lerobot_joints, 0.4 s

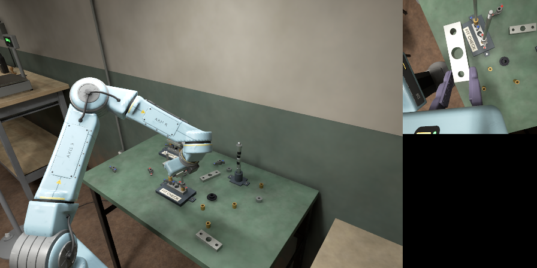R joints -30 43 -68 112 -76 -105 -112, 521 -20 210, 14 55 -82, 97 -23 1, 30. Torso joints 493. Base. Camera -26 -592 767, 67 58 -47, 63 -77 -5
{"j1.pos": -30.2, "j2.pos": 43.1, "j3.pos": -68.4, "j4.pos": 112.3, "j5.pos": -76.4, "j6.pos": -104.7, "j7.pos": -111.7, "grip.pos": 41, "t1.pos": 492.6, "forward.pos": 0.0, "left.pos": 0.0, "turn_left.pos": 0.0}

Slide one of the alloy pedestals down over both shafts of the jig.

{"j1.pos": -29.0, "j2.pos": 44.7, "j3.pos": -60.8, "j4.pos": 96.6, "j5.pos": -76.5, "j6.pos": -110.6, "j7.pos": -103.7, "grip.pos": 2, "t1.pos": 492.2, "forward.pos": -0.2, "left.pos": 0.0, "turn_left.pos": 0.0}
